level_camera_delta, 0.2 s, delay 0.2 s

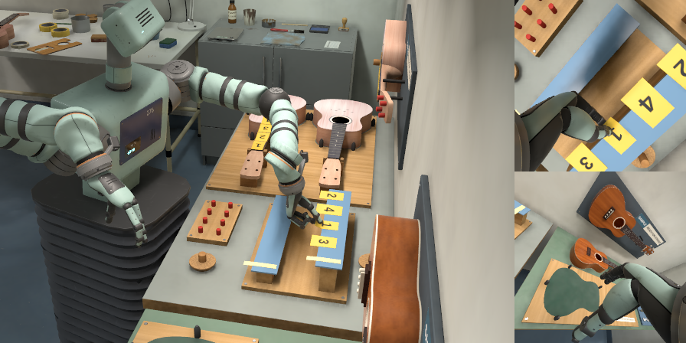R -239 648 930, 0 100 0, 76 0 -65, 81, tips 13 -10 103, 18 89 104, 3 90 105. L 164 851 1261, 81 57 -16, 56 -82 -11, 0, tips 12 -32 105, 14 -42 105, 6 -37 62. Base. Camera 934, 1 49 87, 100 -2 0

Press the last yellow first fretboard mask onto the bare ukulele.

R501500500500500500500 L502482503500501500500t500496499i500499500m500500498 B500500500
